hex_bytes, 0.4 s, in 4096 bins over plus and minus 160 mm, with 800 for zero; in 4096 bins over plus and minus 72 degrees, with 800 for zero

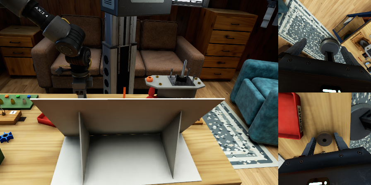R -205 469 639, 0 100 0, -12 0 99, 58. L 565 116 796, 0 100 0, -80 0 -61, 110. Base. Camera 484, 4 54 84, 100 -8 0

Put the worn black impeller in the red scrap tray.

7D07F565B800800800783800800800800800800000800800800
